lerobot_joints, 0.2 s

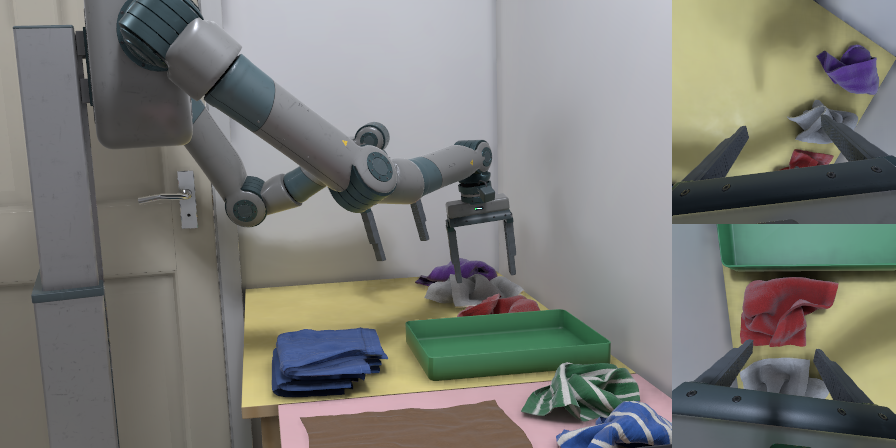R joints 47 2 -38 58 27 -88 -41, 738 -68 858, 13 4 -99, -94 32 -11, 106. L joints 27 7 -28 100 16 -107 -40, 614 99 901, 23 -7 -97, 93 32 20, 127. Torso joints 867. Base. Camera -46 -1543 1267, 29 94 -17, 95 -30 -5
{"right_j1.pos": 47.0, "right_j2.pos": 2.3, "right_j3.pos": -38.4, "right_j4.pos": 57.9, "right_j5.pos": 26.5, "right_j6.pos": -88.5, "right_j7.pos": -41.0, "right_grip.pos": 82, "left_j1.pos": 26.7, "left_j2.pos": 6.8, "left_j3.pos": -27.8, "left_j4.pos": 100.2, "left_j5.pos": 16.2, "left_j6.pos": -106.7, "left_j7.pos": -40.2, "left_grip.pos": 99, "t1.pos": 866.7, "forward.pos": 0.0, "left.pos": 0.0, "turn_left.pos": 0.0}

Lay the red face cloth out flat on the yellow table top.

{"right_j1.pos": 48.7, "right_j2.pos": 0.4, "right_j3.pos": -40.7, "right_j4.pos": 48.8, "right_j5.pos": 27.7, "right_j6.pos": -83.3, "right_j7.pos": -50.3, "right_grip.pos": 79, "left_j1.pos": 26.7, "left_j2.pos": 6.8, "left_j3.pos": -27.8, "left_j4.pos": 100.2, "left_j5.pos": 16.2, "left_j6.pos": -106.7, "left_j7.pos": -40.3, "left_grip.pos": 99, "t1.pos": 866.7, "forward.pos": 0.0, "left.pos": 0.0, "turn_left.pos": 0.0}
